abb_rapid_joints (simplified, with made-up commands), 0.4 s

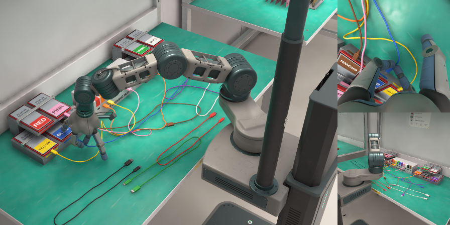R joints 36 -88 59 53 17 60 -53, 579 299 47, 18 0 -98, 0 100 0, 0, tips 0 -7 157, 97 0 156, 0 11 157, -97 0 155. Torso joints 563. Base. Camera -368 1107 1201, 44 -63 -64, -82 -58 0
MoveAbsJ [35.9,-87.8,59.1,53.2,16.6,60.0,-53.3], v10, fine, tool0;
g_MoveTo 0.0;
Set_thumb [0.0,-7.4,156.6];
Set_index [97.5,0.0,156.0];
Set_middle [0.0,11.3,156.9];
Set_ring [-97.3,0.0,155.4];
Set_torso [562.6];
Set_base [0.0,0.0,0.0];

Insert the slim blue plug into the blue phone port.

MoveAbsJ [29.4,-78.8,61.2,49.6,17.9,61.5,-57.7], v100, fine, tool0;
Set_thumb [0.0,15.1,141.8];
Set_index [97.4,0.0,156.1];
Set_middle [0.0,-22.1,132.1];
Set_ring [-98.0,0.0,155.3];
